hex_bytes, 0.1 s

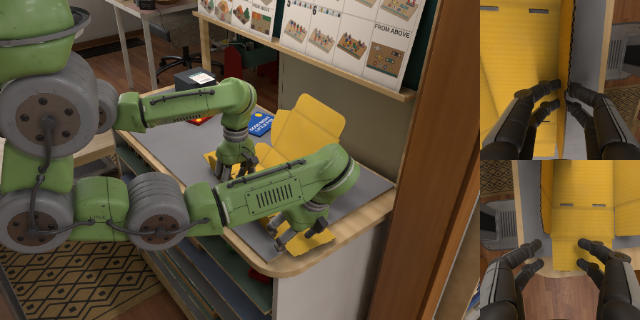R 98 670 693, -20 92 34, 85 0 53, 55, tips 19 -36 147, 18 36 146, -18 36 146, -18 -36 146. L -26 676 871, -3 100 -2, -87 -3 -50, 0, tips 18 8 146, 18 -4 145, -18 -5 145, -18 8 145. Base. Camera 718, -1 56 83, 100 2 0

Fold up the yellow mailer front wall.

7F57E081E8098008268E5800800800800800800800800800800800800800800800800800800FFF800800800800800800800800800800800800800800800
